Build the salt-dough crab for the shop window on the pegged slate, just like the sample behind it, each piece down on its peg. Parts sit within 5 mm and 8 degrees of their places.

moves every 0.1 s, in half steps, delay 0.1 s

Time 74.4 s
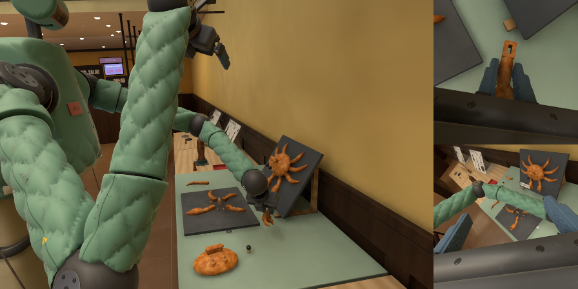C513 R496488440527545585584532456110e449569338 L542631496533580551585499447022e473553580

L413498575501554502497
L414498579501554502497e452460621
L414498579500554500497e445456619
L416498578500554500497
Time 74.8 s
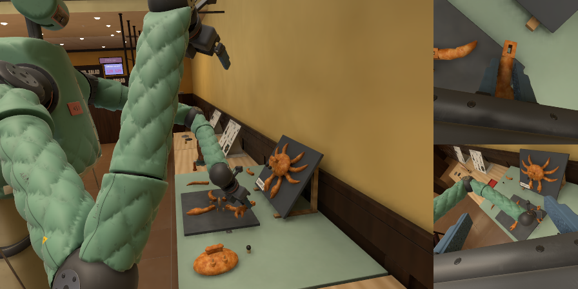C513 R496488440527545585584532456110e449569337 L524631512550580535557500418022e464546608

L414500579500554503497
L414498579500552503497
L412500580500550500500
L414500579500548500500
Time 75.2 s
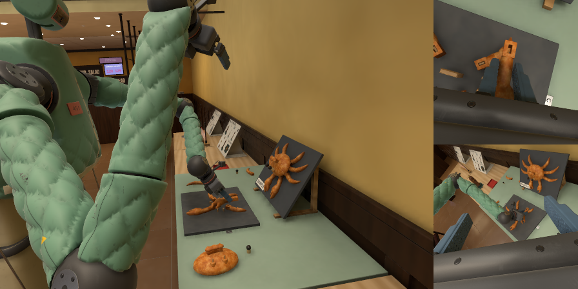C513 R496488440527545585584532456110e448570337 L506631529559580513521500402022e447536634

L412500583500548500500e393450597
L414502582498544501500e388450588
L422514573498538501500e400464567
L443532551500528500500
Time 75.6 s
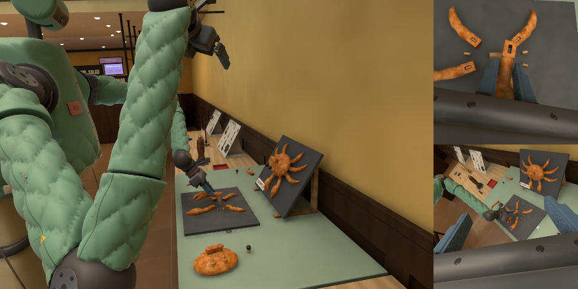C513 R496487440527545585584532456110e448570337 L488632545560580493487500401022e424527655

L468540528500518500500
L488534511
L497522502
L499508498
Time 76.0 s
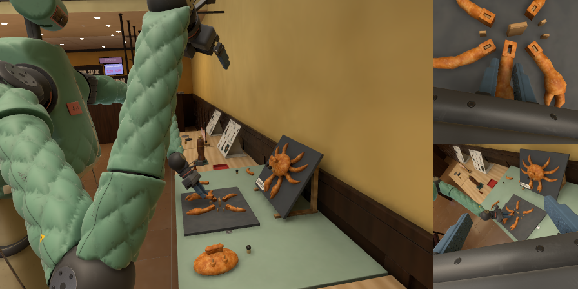C513 R495487441527545585584532456110e449570337 L480639553558580483473500404022e413526661

hold
hold
hold
hold
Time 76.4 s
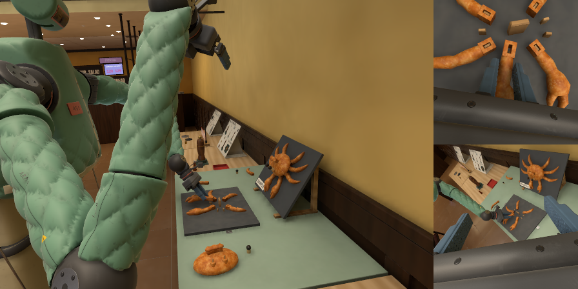C513 R496487440527545585584532456110e449570337 L480640553558580484473500404022e413527661

hold
L500498497
hold
hold
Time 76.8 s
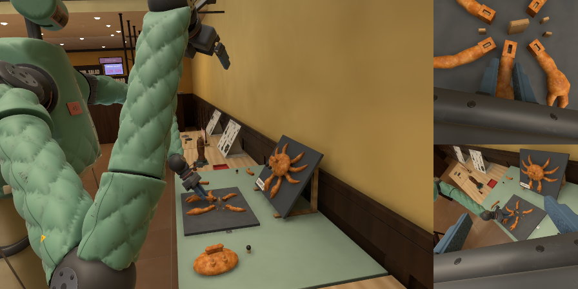C513 R496487440527545585584532456110e449570337 L480640553558580484473500404022e413527661

hold
L494498499
L493500500
L494502499
